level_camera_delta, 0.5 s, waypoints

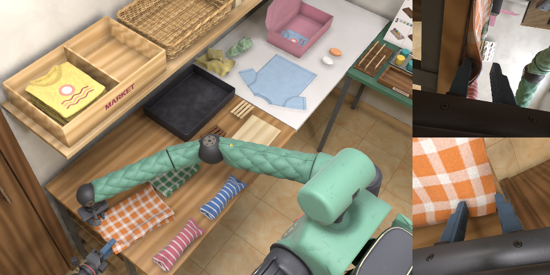R -396 1654 817, 0 100 0, -79 0 -62, 40. L -315 1644 706, 54 10 83, 5 -99 9, 27. Base. Camera 2474, 3 80 61, 100 -4 0

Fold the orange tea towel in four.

R500501500 L500503502500500500490 B500500500
